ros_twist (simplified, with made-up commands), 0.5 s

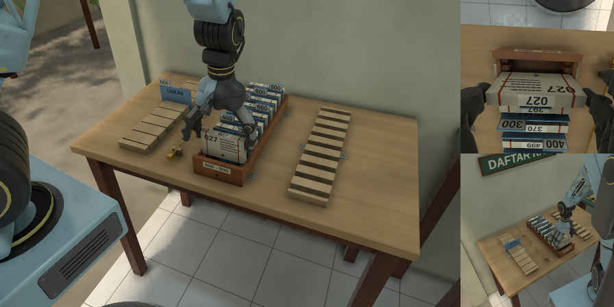R 529 -87 114, 0 1 -100, -13 99 1, 119, tips 0 -73 177, 30 94 176, 0 69 179, -30 95 176. Base. Camera -18 -456 613, 65 41 -64, 52 -85 -2

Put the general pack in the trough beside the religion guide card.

twist: {linear: {x: 0.000, y: 0.000, z: -0.061}, angular: {x: 0.00, y: 0.00, z: 0.00}}
gripper: {position: 0.104}
thumb: {thumb_x: 0.000, thumb_y: 0.000, thumb_z: 0.000}
index: {index_x: 0.000, index_y: 0.000, index_z: 0.000}
middle: {middle_x: 0.000, middle_y: 0.000, middle_z: 0.000}
ring: {ring_x: 0.000, ring_y: 0.000, ring_z: 0.000}
cmd_vel: {linear: {x: 0.000, y: 0.000}, angular: {z: 0.000}}
